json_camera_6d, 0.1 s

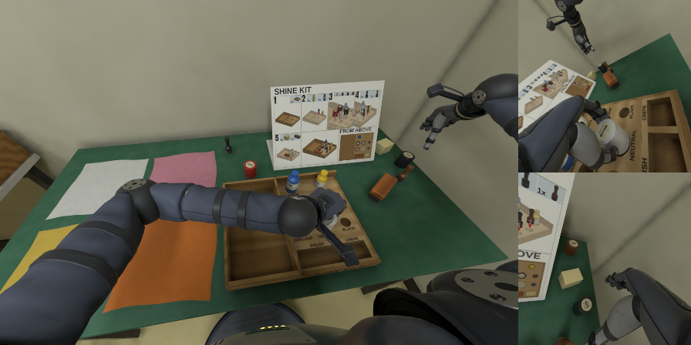R 561 -123 618, 0 66 75, 47 -66 59, 96, tips 15 -12 123, 21 106 124, 4 106 125, -13 107 122, -28 104 102. L 189 126 509, 18 53 83, -74 63 -24, 42, tips 15 -17 124, 24 -74 125, 7 -74 125, -10 -43 56, -22 -41 51. Base. Head -12 49. Camera 544, 0 -66 -75
{"right": {"position": [0.561, -0.123, 0.618], "rotation": [-0.885, -0.352, 0.306, 0.466, -0.661, 0.588], "gripper": 0.096, "thumb": [0.015, -0.012, 0.123], "index": [0.021, 0.106, 0.124], "middle": [0.004, 0.106, 0.125], "ring": [-0.013, 0.107, 0.122], "little": [-0.028, 0.104, 0.102]}, "left": {"position": [0.189, 0.126, 0.509], "rotation": [0.646, 0.567, -0.511, -0.741, 0.627, -0.241], "gripper": 0.042, "thumb": [0.015, -0.017, 0.124], "index": [0.024, -0.074, 0.125], "middle": [0.007, -0.074, 0.125], "ring": [-0.010, -0.043, 0.056], "little": [-0.022, -0.041, 0.051]}, "base": [0.000, 0.000, 0.000], "head": [-0.210, 0.847]}

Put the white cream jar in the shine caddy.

{"right": {"position": [0.560, -0.123, 0.618], "rotation": [-0.885, -0.351, 0.306, 0.466, -0.661, 0.588], "gripper": 0.096, "thumb": [0.015, -0.012, 0.123], "index": [0.021, 0.106, 0.124], "middle": [0.004, 0.106, 0.125], "ring": [-0.013, 0.107, 0.122], "little": [-0.028, 0.104, 0.102]}, "left": {"position": [0.189, 0.128, 0.511], "rotation": [0.646, 0.567, -0.511, -0.741, 0.627, -0.241], "gripper": 0.027, "thumb": [0.017, -0.033, 0.121], "index": [0.023, -0.066, 0.124], "middle": [0.006, -0.067, 0.124], "ring": [-0.010, -0.043, 0.056], "little": [-0.021, -0.041, 0.051]}, "base": [0.000, 0.000, 0.000], "head": [-0.210, 0.847]}
